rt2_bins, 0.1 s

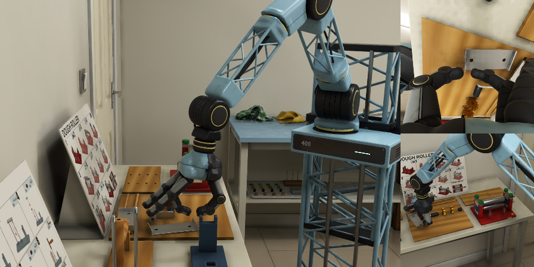R 790 -81 903, 12 -8 -99, 80 -58 14, 14, tips 0 -20 158, 30 123 158, 0 18 160, -30 123 159. Base. Camera 1805 712 1404, -78 -59 -21, -61 79 2

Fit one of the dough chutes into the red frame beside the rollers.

0 128 128 123 128 128 128 231 128 128 128 128 128 128 128 128 128 128 128 128 128 128 128
